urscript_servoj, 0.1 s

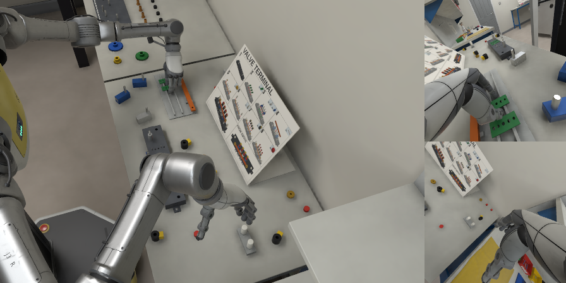R joints 33 85 -24 128 71 -84 32, 538 -433 370, -17 -26 -95, 95 20 -23, 104, tips 9 -10 133, 25 112 135, 6 113 135, -11 113 131. L joints 39 37 -24 53 86 -92 -83, 607 361 22, -21 -3 -98, 0 100 -3, 15, tips 15 -29 134, 16 -73 136, 7 -47 80, -11 -44 71. Torso joints 840. Base. Camera 371 -798 1221, 21 56 -80, 94 -33 2
servoj([0.5807, 1.4853, -0.4142, 2.2319, 1.2360, -1.4650, 0.5617]) # right
rq_move(0) # right
set_thumb([0.009, -0.010, 0.133]) # right
set_index([0.025, 0.112, 0.135]) # right
set_middle([0.006, 0.113, 0.135]) # right
set_ring([-0.011, 0.113, 0.131]) # right
servoj([0.6794, 0.6415, -0.4207, 0.9179, 1.5083, -1.6078, -1.4538]) # left
rq_move(219) # left
set_thumb([0.015, -0.029, 0.134]) # left
set_index([0.016, -0.073, 0.136]) # left
set_middle([0.007, -0.047, 0.080]) # left
set_ring([-0.011, -0.044, 0.071]) # left
set_torso([0.840])
set_base([0.000, 0.000, 0.0000])

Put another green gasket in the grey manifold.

servoj([0.5825, 1.4842, -0.4148, 2.2308, 1.2367, -1.4661, 0.5614]) # right
set_middle([0.007, 0.113, 0.135]) # right
servoj([0.6805, 0.6394, -0.4207, 0.9129, 1.5095, -1.6076, -1.4567]) # left
rq_move(228) # left
set_thumb([0.015, -0.031, 0.134]) # left
set_index([0.016, -0.069, 0.135]) # left
set_middle([0.007, -0.047, 0.079]) # left
set_ring([-0.011, -0.044, 0.070]) # left
set_base([0.000, 0.000, 0.0003])
